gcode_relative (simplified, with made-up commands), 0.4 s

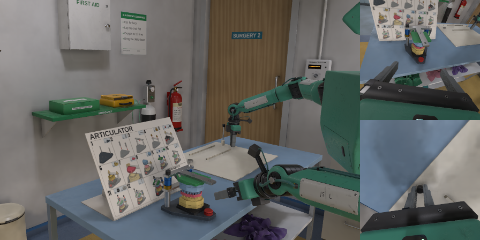R 420 -783 21, 1 -1 -100, -30 95 -1, 17. L 466 191 156, 50 -71 -50, -82 -57 -1, 110. Base. Camera 538 1056 540, 10 -97 -21, -99 -11 3

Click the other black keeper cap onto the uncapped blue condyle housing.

T1 G91 G1 X-0.3 Y-0.3 Z69.1 A0.0 B0.0 C0.0 S0.0
T2 G91 G1 X-0.3 Y0.1 Z0.1
